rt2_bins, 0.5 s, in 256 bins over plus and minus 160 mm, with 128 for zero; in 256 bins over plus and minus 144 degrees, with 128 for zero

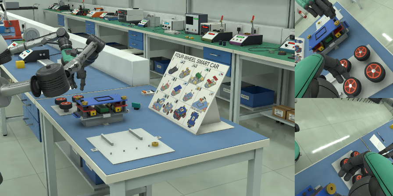R 525 -59 156, 0 2 -100, -41 91 2, 32, tips 15 23 124, 24 70 125, 7 70 126, -10 40 66, -22 39 60. L 568 233 137, 0 0 -100, 0 100 0, 31, tips 15 -23 124, 24 -70 125, 6 -70 125, -10 -40 66, -22 -39 60. Base. Camera 13 -1728 583, 43 86 -27, 89 -45 -1

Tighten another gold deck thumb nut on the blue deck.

0 128 128 123 127 128 156 171 128 128 128 128 128 128 128 128 128 128 128 128 128 128 128 128 128 128 128 128 128 172 128 128 128 128 128 128 128 128 128 128 128 128 128 128 128 128 128 128
